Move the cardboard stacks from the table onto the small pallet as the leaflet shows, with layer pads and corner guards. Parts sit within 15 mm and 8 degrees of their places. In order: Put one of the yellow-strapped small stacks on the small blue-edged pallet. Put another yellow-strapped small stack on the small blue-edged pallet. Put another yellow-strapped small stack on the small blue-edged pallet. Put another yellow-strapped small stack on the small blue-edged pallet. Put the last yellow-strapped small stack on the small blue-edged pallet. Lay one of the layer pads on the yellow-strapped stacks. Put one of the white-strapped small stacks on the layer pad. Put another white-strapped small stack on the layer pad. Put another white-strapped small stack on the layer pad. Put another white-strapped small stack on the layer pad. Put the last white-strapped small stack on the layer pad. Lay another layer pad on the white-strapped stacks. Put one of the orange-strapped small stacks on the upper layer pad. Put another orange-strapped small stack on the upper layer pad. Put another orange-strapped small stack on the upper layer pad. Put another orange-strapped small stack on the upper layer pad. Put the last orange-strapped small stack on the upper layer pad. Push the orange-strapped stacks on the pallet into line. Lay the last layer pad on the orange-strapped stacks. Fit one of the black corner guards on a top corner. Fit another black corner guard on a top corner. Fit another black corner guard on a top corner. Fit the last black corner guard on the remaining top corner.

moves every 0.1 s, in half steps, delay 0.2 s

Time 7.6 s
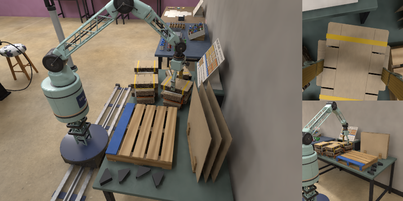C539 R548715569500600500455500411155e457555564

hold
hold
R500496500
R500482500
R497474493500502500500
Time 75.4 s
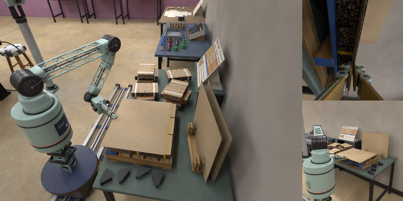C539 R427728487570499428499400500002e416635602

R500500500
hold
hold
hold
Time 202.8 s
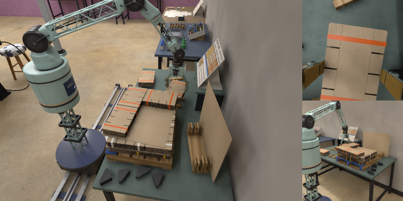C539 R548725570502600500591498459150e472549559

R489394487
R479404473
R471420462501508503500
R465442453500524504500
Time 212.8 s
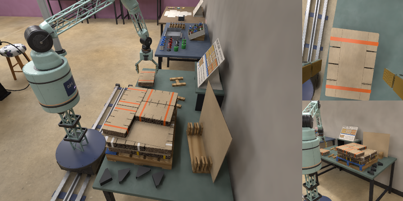C539 R483737657500600499599500490175e442546628

hold
R497512501
R496526500500498500500
R494542499
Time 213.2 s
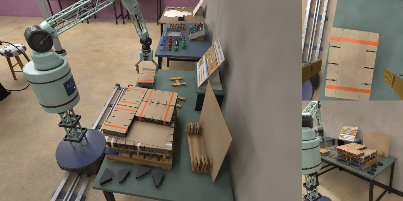C539 R483738657500600500599500490175e442546627

R496548500
R497544501
R500532500
R500516500
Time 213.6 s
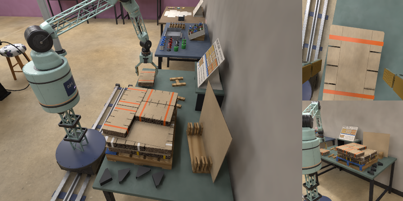C539 R482745657500600500600500491175e444553629

R500504500
hold
hold
R500500500500500500466
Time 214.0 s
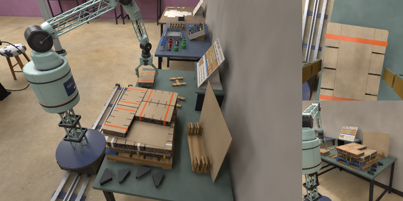C539 R482750657500600500600500491175e445557629

hold
hold
hold
hold
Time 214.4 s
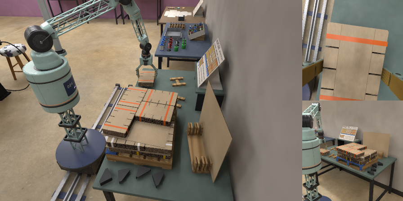C539 R482750657500600500600500491157e445556629

hold
R500500500
R500488500
R500472500
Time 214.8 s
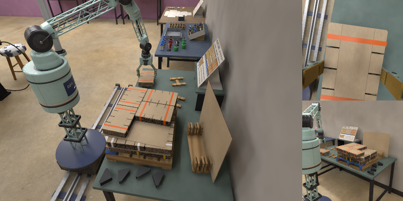C539 R482749657500600500600500491150e445556629

R500440500500506500500
R500412500500514500500
R500394500499518502500
R499388497498518503500
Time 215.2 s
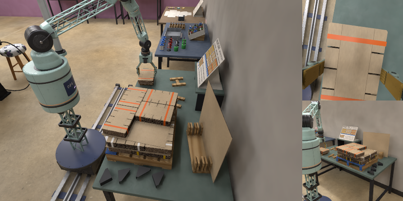C539 R482741657501600501599499487150e443551628

R501388494498520503500
R502388485498520503500
R503394464499518502500
R503406444499518502500
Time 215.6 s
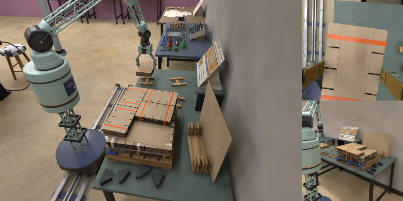C539 R482717656501600501596499473150e437531624

R504428428498522503500
R503450418498526503500
R504470404498526503500
R504478393498524503500
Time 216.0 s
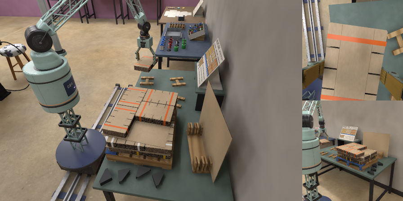C539 R483700643501600501591499459149e433513613

R504486388499524502500
R502490387497522501500
R502490387497520501500
R505488386496520502500
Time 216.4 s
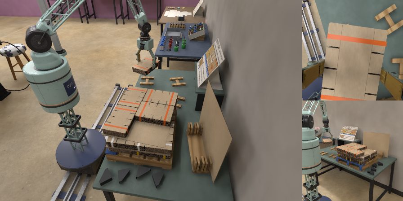C539 R483696621500600502582501443150e436506598

R505490386496520502500
R502492387497520501500
R502490387497518501500
R503490385497518501500
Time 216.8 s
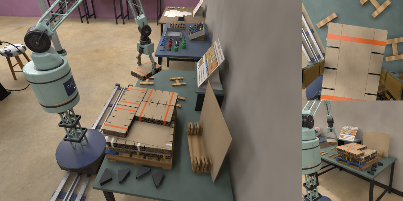C539 R484694597500600502572501431150e440501582

R505490386497520501500
R505492386497520501500
R505490386496520500500
R503490385495520501500
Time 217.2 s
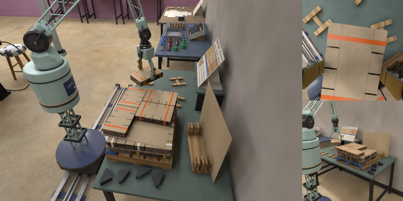C539 R485692573500600502562501421150e442498564

R502490387496520502500
R503490385497520501500
R503490385497520501500
R504490388496520500500
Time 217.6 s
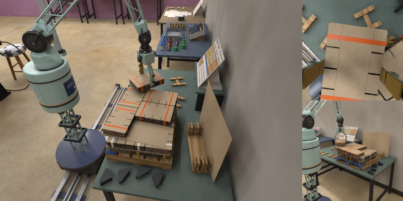C539 R486690548500600502549501413150e443496547

R505490386496520500500
R505492386496520500500
R503490385497520501500
R503490385497520501500
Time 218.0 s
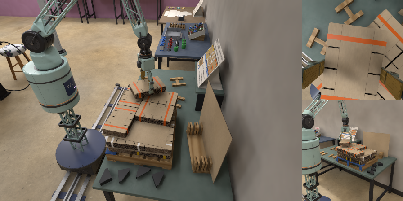C539 R487688524500600501535501407150e442494529

R504490384496520500500
R505492386496520500500
R505492386496520500500
R506490385496520500500
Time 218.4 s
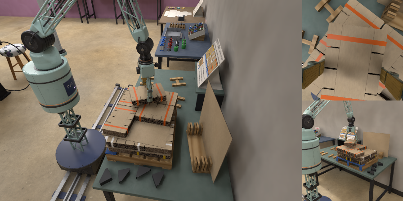C539 R488686500500600502521502402150e440494511

R503490385497520501500
R503490385498520499500
R505492386497520498500
R504490388496520500500
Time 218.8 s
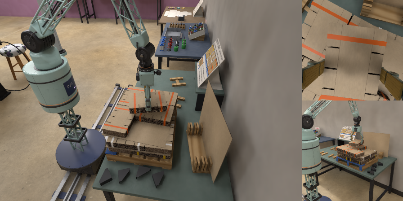C539 R489684476499600502506502400150e437496496

R505490391496520500500
R506492396496520500500
R504500411497522498500
R504508428496522500500
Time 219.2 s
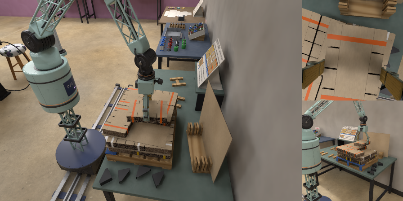C539 R490682452500600502491501400150e433498481

R503526437496516500500
R503542444496512500500
R503546464497508498500
R502534485497506498500
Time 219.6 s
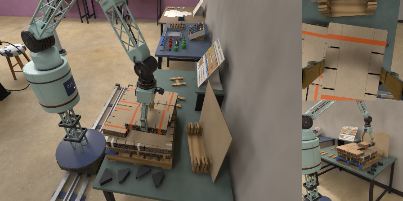C539 R491686436499600501477501403149e432504471

R501516498
R502504501498500499500
hold
hold
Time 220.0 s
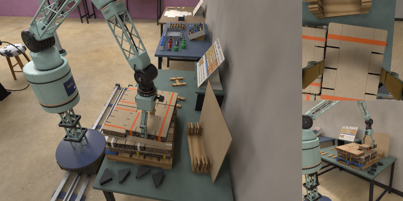C539 R491692433500600500473500404150e435510467

R499512502
R499526502
R499542502
R496552502
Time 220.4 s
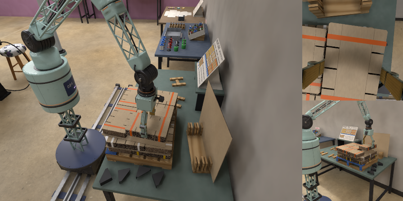C539 R491694433500600500473500404150e435510467

R492548502
R489540503
R489526503
R495518501
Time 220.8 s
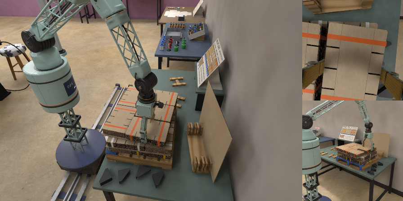C539 R490704433499600500473500404150e439517464

hold
R500502500500500500511
hold
hold
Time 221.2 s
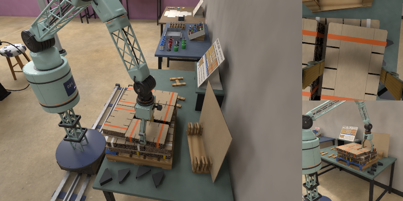C539 R489708434500600500473500404150e440520463

hold
R500500500503500499500
R498494499508500498500
R498486499516500496500
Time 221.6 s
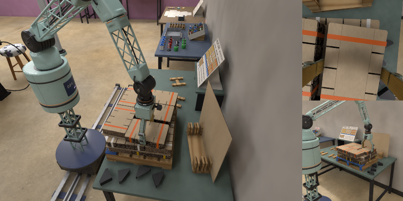C539 R489708434500600500473500404161e440520463

R499480502522500494500
R501480505523500493500
R505488515515500495500
R509496524
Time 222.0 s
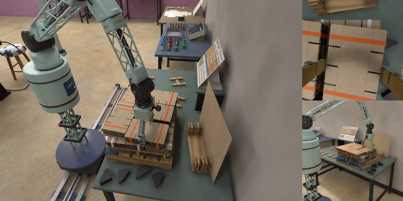C539 R489705434503599511473511404161e437519459

R510500527503500499500
R506500522
R503500511
hold
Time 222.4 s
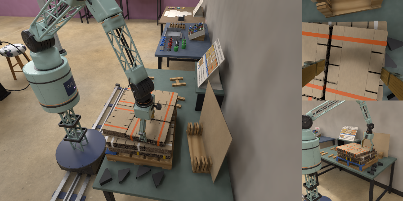C539 R490704439504599515474516405161e436519458

hold
hold
R498488499492500502500
R498476496484500504500
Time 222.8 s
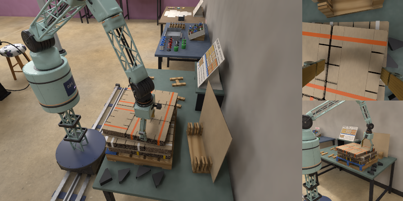C539 R490704439504599516474516405161e436518459

R498464496478500506500
R497462498479502508496
R492466516485506505500
R485474540493514503484
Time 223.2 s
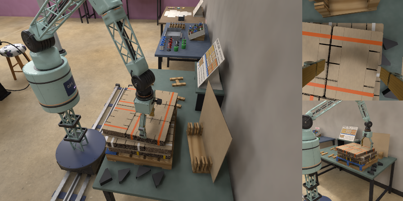C539 R490698439502600505473505404161e436513465

R476480563498524503500
R473484580499532502486
R467486590499536502500
R466486596502536501485
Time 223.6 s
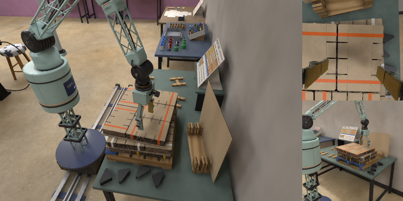C539 R486693448501600500460500408142e435506473

R465488598503536502500
R465486598503538502485
R465486598502538504500
R465486598503536502485
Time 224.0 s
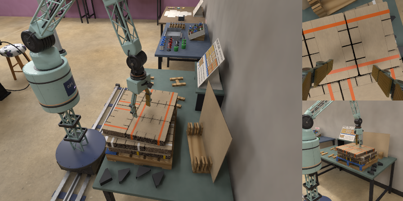C539 R479690469501600499436500423118e435498486

R468488597503536502500
R469486595503536502500
R478488587503532502500
R484490577503528502524
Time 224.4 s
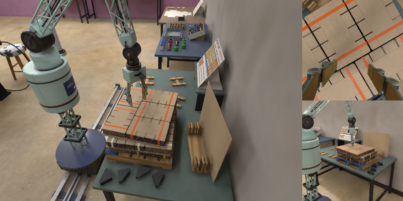C539 R471687490502600499417500444097e434491500

R489490568505526503500
R494492561505522503540
R496492558503520502540
R499492560502522501516
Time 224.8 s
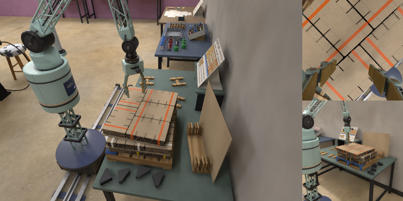C539 R468685506501600499407500463108e434487512

R502490571502526501500
R504488584503528502476
R505486594502532501500
R506484599503534499486
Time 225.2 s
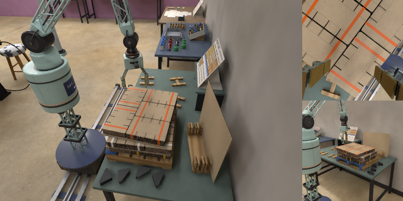C539 R467683520500600499402500480127e433485523

R504486598502534501500
R503490593500534504486
R503500576496528507500
R502510559490524508500
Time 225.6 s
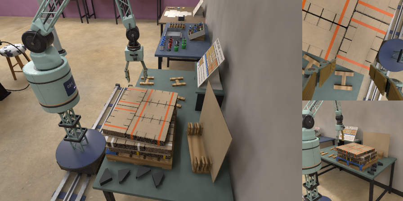C539 R468680541499600498400500506103e432483539

R502530548489520510495
R503556546489518510500
R503582537493512508500
R502598524
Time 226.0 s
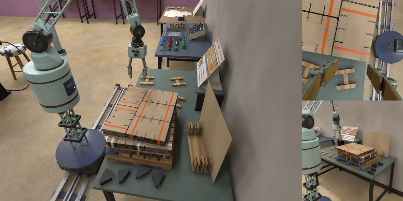C539 R469683553492599491403495524090e434487553

R500602512
R500596504502500497500
R500580500
R498554499
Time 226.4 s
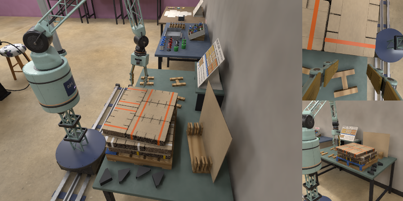C539 R468704558488599488404492528090e448504562

R498528499
R500510500
hold
hold
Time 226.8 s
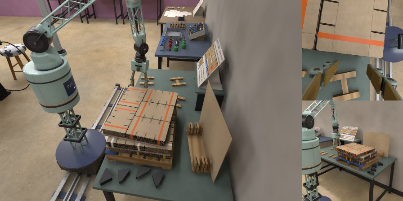C539 R468714558489599489404493528090e455515563

hold
hold
R498500492
R495500481
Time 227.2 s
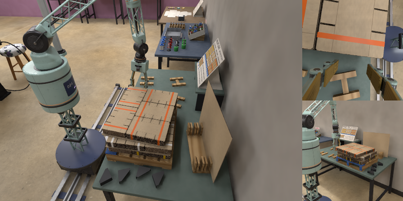C539 R468715558490599489404493528090e455515563

R494502475
R494502475500498500500
R492500479
R490498478497496501500
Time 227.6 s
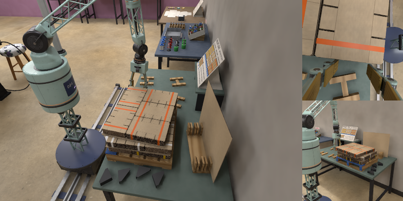C539 R468715554490599489404493528090e455515560

R490500478497494501500
R490500478500494500500
R490500478500494500500
R490500478500494500500
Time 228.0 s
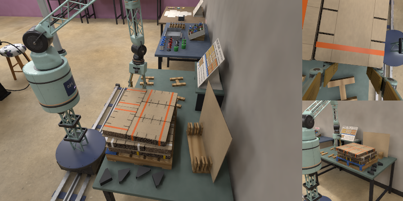C539 R465715550490599488403493525091e456515557

R490500478497494501500
R490500478497494501500
R492500479499494502500
R494500483500494500500
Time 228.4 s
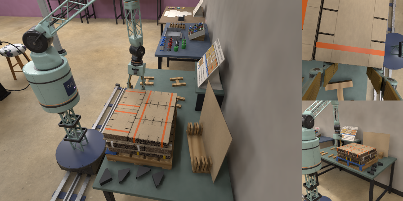C539 R463715545491599488402493521091e456514554

R497500489
hold
hold
R500490507
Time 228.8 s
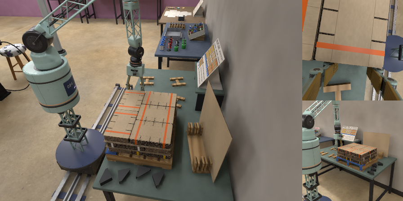C539 R462715542491599488402493518090e456514551

R502476515
R504448521
R504426521
R502412513
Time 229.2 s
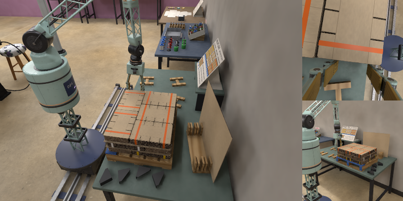C539 R462711544491599488402494518090e454512552

R500414504
R500436500
R500460500
R500484500
